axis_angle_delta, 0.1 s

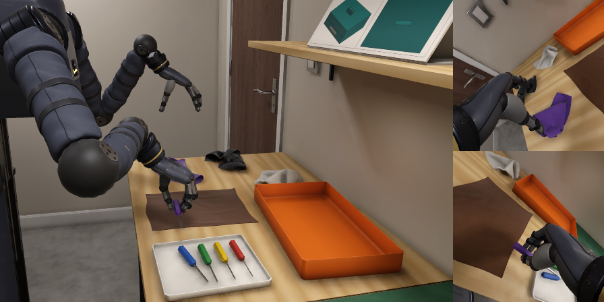R 363 -146 73, 0 0 -100, 100 6 0, 13, tips 15 33 125, 21 61 125, 4 60 126, -12 58 121, -27 57 109. L 413 252 239, 0 0 -100, -100 0 0, 96, tips 15 12 123, 21 -106 124, 4 -106 125, -13 -107 122, -28 -104 102. Base. Camera 265 -1173 520, 20 94 -28, 98 -20 2

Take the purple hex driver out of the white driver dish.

right position: 0.9 3.2 0.0; rotation: 0.02 -0.96 0.29 0.1; gripper: 0.0; thumb: 0.0 1.2 -0.3; index: -0.1 -0.6 -0.2; middle: 0.0 -0.3 -0.1; ring: 0.0 -0.2 -0.1; little: 0.0 0.1 0.0
left position: 0.0 0.0 0.0
base: 0.0 0.0 0.0
